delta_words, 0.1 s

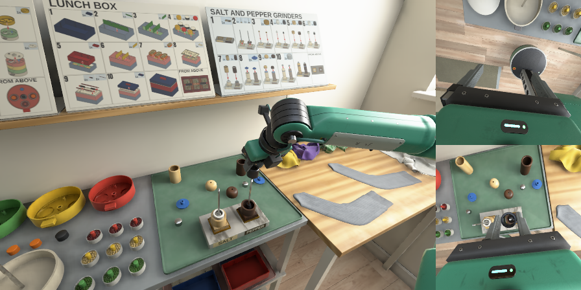R 106 322 434, -18 87 46, 93 0 38, 35. L -460 232 29, 0 100 0, 93 0 37, 110. Base. Head -22 30. Camera 568, 0 50 86, 100 0 0

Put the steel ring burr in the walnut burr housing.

R left 1 down 7 tipaway 0 close 10 L right 0 B500500500 E500500
